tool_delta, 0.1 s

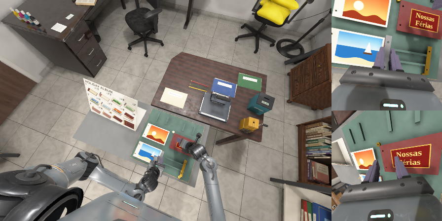R 106 879 115, -30 87 38, 83 44 -34, 44. L -38 902 1, 21 82 53, 93 0 -37, 17. Base. Camera 979, 0 93 36, 100 0 0

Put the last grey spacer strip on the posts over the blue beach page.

R500500500 L498450501500500500483 B500500500
